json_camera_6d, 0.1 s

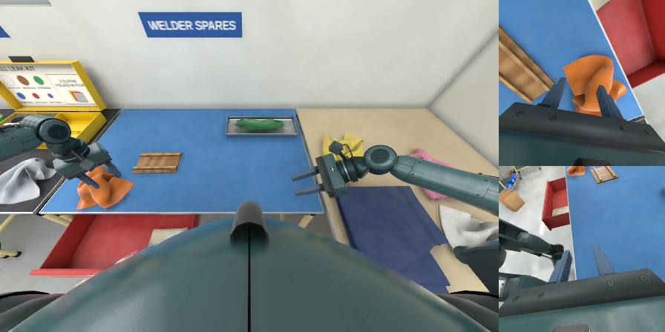R 144 57 499, -82 34 45, 1 -79 61, 41. L -477 43 556, 0 62 79, -73 53 -42, 58. Base. Head 0 52. Camera 1337, 0 -62 -78
{"right": {"position": [0.144, 0.057, 0.499], "rotation": [-0.567, -0.509, -0.648, 0.008, -0.789, 0.614], "gripper": 0.041}, "left": {"position": [-0.477, 0.043, 0.556], "rotation": [0.679, 0.579, -0.451, -0.734, 0.534, -0.419], "gripper": 0.058}, "base": [0.000, 0.000, 0.000], "head": [0.000, 0.899]}

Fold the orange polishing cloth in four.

{"right": {"position": [0.144, 0.058, 0.499], "rotation": [-0.567, -0.509, -0.647, 0.008, -0.789, 0.614], "gripper": 0.041}, "left": {"position": [-0.492, 0.045, 0.545], "rotation": [0.660, 0.593, -0.462, -0.752, 0.519, -0.407], "gripper": 0.071}, "base": [0.000, 0.000, 0.000], "head": [0.000, 0.899]}
